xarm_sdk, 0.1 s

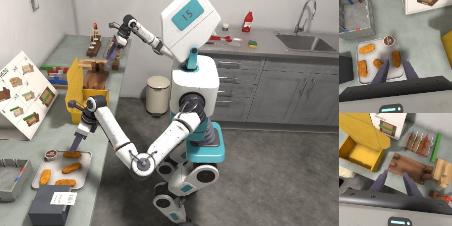R 518 -300 1050, 47 16 -87, 32 -95 0, 57. L 544 296 924, 44 0 -90, 0 -100 0, 46. Base. Camera 171 1138 1750, -2 -81 -59, -100 -3 8
right.set_servo_cartesian([518.3, -300.5, 1050.4, -179.8, -29.8, 18.5])
right.set_gripper_position(379)
left.set_servo_cartesian([544.0, 296.4, 924.1, -179.8, -26.1, -0.1])
left.set_gripper_position(304)
base.move(0.0, 0.0, 0.0)

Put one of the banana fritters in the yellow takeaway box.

right.set_servo_cartesian([518.2, -300.4, 1050.5, -179.8, -29.9, 18.5])
left.set_servo_cartesian([544.9, 296.6, 921.1, -179.9, -26.2, -0.1])
